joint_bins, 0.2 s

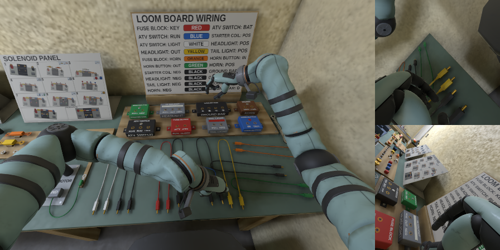R joints 51 31 -10 89 98 -90 -1, 579 -121 202, 17 30 -94, 47 81 34, 12, tips 13 22 104, 13 56 105, 5 37 63. L joints 74 27 -84 121 65 -63 48, 274 -94 42, 1 0 -100, -10 100 0, 10, tips 14 -23 90, 15 -56 91, 5 -37 62. Torso joints 278. Base. Head -3 43. Camera 123 -5 544, 67 -4 -74, -5 -100 0

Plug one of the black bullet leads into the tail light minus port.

128 128 128 128 128 128 128 38 128 128 128 128 128 128 128 128 128 121 127 124 124 123 134 122 33 128 128 128 128 128 128 128 128 128 128 128 128 128 128 128
